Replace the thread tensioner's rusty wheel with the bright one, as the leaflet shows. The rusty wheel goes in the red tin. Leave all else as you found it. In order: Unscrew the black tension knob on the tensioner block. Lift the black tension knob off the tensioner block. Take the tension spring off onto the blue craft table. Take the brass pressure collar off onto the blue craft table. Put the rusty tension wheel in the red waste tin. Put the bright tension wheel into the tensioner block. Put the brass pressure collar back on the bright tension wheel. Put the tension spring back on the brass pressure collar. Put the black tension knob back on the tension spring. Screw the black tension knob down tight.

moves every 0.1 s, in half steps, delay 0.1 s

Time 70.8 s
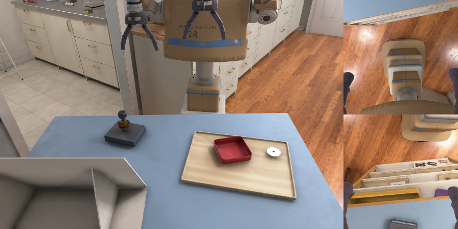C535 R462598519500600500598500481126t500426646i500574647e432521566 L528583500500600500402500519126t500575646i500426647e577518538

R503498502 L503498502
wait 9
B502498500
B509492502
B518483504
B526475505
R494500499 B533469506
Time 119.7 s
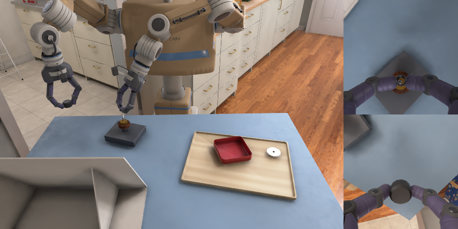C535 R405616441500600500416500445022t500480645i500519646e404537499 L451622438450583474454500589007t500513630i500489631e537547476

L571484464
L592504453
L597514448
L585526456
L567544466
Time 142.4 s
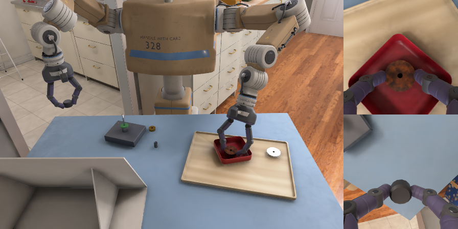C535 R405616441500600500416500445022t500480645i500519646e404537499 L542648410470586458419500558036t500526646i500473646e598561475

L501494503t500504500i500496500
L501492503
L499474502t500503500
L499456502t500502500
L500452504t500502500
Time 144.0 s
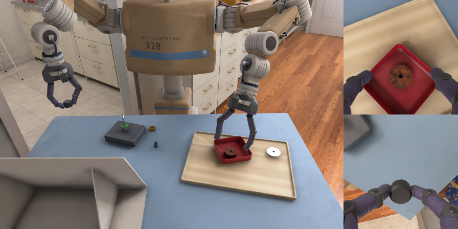C535 R405616441500600500416500445022t500480645i500519646e404537499 L542638410470586458419500558106t500562649i500438650e598556477

Lt500514497
hold
hold
L508496502500492500500t500494500i500506500
L516496500499484502500t500487500i500512500
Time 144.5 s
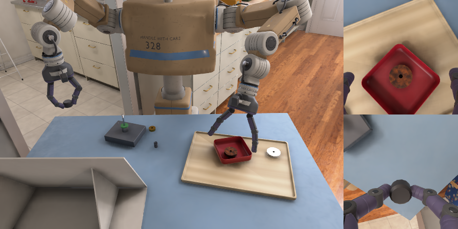C535 R405616441500600500416500445022t500480645i500519646e404537499 L543638409471586458417500556126t500574647i500428647e598556477

L521496501497478501500i500512500
L522496502498476499500t500490499i500511499e504514498
L523496500498474499500t500493500i500511500e502514497
L523498500500474500500t500494500i500511500e498506496
L523496500498474499500t500495500i500512500e495498497
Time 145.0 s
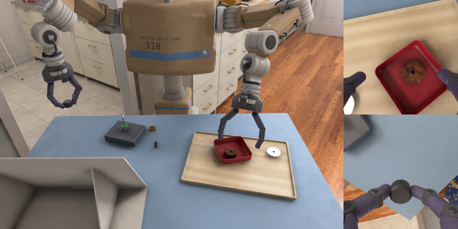C535 R405616441500600500416500445022t500480645i500519646e404537499 L549638409481585451407500537094t500558646i500447647e601558478

L523496500498476499500t500494500i500512497e493498496
L523496500498476499500t500493500i500512492e493500496
L523496500498474499500t500492500i500507494e491500495
L523496500498474499500t500491498i500505493e490500494
L523496500500474500500t500492495i500502495e487494494
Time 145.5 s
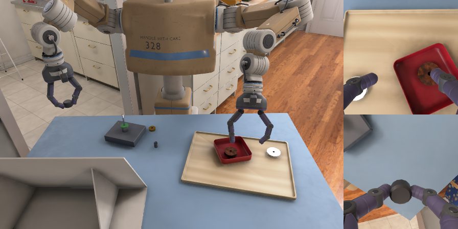C535 R405616441500600500416500445022t500480645i500519646e404537499 L556637408493585447401501515068t500547646i500462640e600557478

L525496501500474500500t500492492i500502496
L525496501498474499500
L523496500498474499500t500495494
L523498500498474499500t500497502i500505499
L523498500498474499500t500501501i500499500
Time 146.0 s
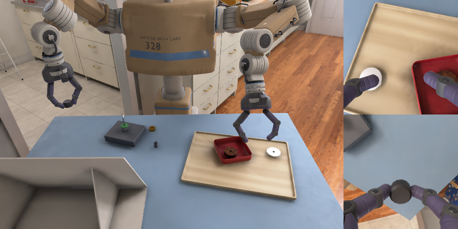C535 R405616441500600500416500445022t500480645i500519646e404537499 L563637407505584446400500491055t500537638i500465636e598556477

L525496501498474499500t500499499i500501500
L523496500498476499500t500500497i500498500
L523496500498476499500t500499496i500499500
L523496500498474499500t500500498
L522496502500474500500
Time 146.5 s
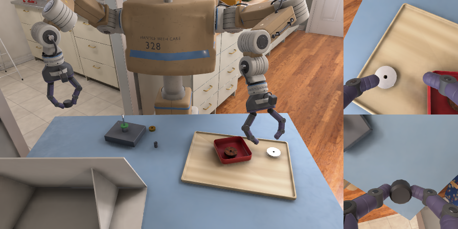C535 R405616441500600500416500445022t500480645i500519646e404537499 L570637407518583448405500469055t500537635i500465636e595556475

L523496500500474500500
L523496500498474499500
L521498501498476499500
L516502500498478499500
L511516502
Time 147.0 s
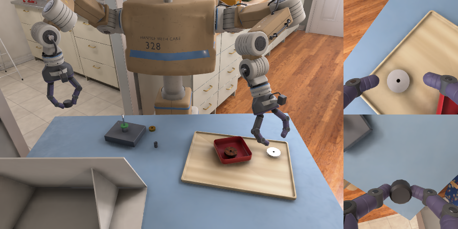C535 R405616441500600500416500445022t500480645i500519646e404537499 L576637406529583452414500448056t500537635i500465636e591557473

L508526502
L505518503500498500500
hold
hold
hold
L498514503t500496496i500503496
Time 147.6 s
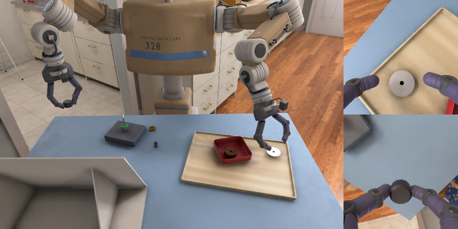C535 R405616441500600500416500445022t500480645i500519646e404537499 L577641406530583453416500446056t500537635i500465636e590559472

L499532502t500496500i500505499
L499540502t500499499i500502496
L501538503t500499499i500502499
L500530504t500496499i500507498
Rt500516494i500478491 L500518504t500499497i500499499
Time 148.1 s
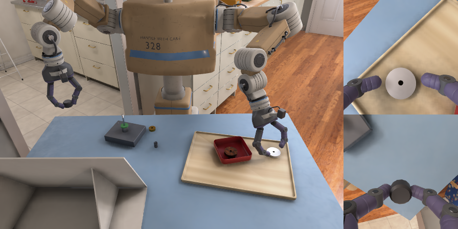C535 R405616441500600500416500445022t500480645i500519646e404537499 L577650406530583453416500446048t500534633i500468632e590565470

Lt500498500i500504498
L500502504t500502500i500496500
L501500503t500502500i500497500
hold
Lt500497499i500505500
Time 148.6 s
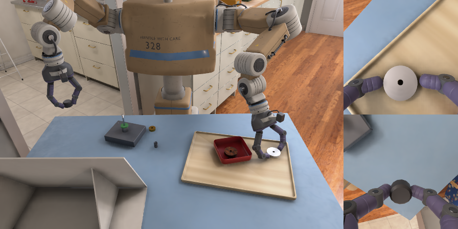C535 R405616441500600500416500445022t500480645i500519646e404537499 L577652406530583453416500446046t500532631i500469631e590565470

Li500505500
hold
Lt500494500i500505500
Li500505500
Lt500498499i500503499
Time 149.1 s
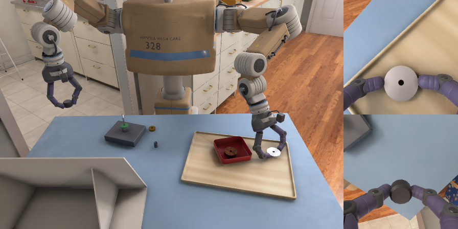C535 R405616441500600500416500445022t500480645i500519646e404537499 L577652406530583453416500446038t500527630i500473631e589565470

Lt500495497i500511495
Lt500490495i500519491
hold
L501488503t500494498i500510497
L501478503t500495498i500507498
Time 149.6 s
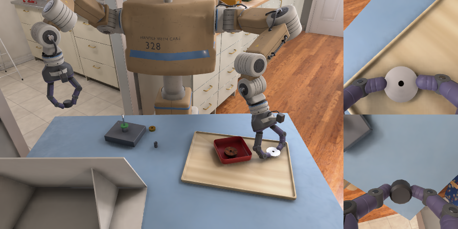C535 R405616441500600500416500445022t500480645i500519646e404537499 L577652406530583453416500446034t500527630i500476629e590565470

L499464502
L498452503
L498428503i500507498
L495410504
L479402508i500508497
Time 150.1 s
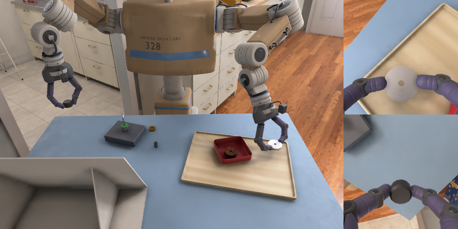C535 R405616441500600500416500445022t500480645i500519646e404537499 L577639406530583453416500446035t500527630i500475630e591557473

L462408512500502500500t500493497i500510496e469442509
L451436515501514498500t500492496i500512495e475452511
L446466516501528498500t500490496i500514494e490474508
L433488518500536500500t500494497i500509497e493490503
L418494523500538500500t500493497i500510497
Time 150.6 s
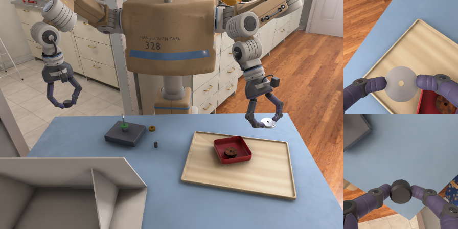C535 R405616441500600500416500445022t500480645i500519646e404537499 L565623409523583449409500458034t500526630i500476629e588547476

L407496526500538500500t500494498i500508498
L402496527500536500500t500495498
L402498527500536500500i500507498
L405498526502536501500
L405498526502536501500
